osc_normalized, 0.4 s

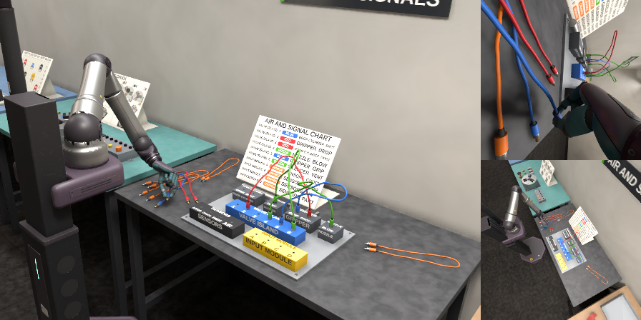R 382 -12 850, -49 -46 -74, 69 -73 0, 1, tips 16 36 124, 16 59 125, 6 45 63, -10 43 56, -22 42 51. Base. Camera -658 -1324 1726, 68 61 -40, 67 -74 2

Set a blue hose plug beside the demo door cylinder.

[0.222, 0.097, 0.547, -0.069, 0.064, 0.093, 1.00, 0.000, 0.000, 0.000, 0.000, 0.000, 0.000, 0.000, 0.000, 0.000, 0.000, 0.000, 0.000, 0.000, 0.000, 0.000, 0.000, 0.000, 0.000]
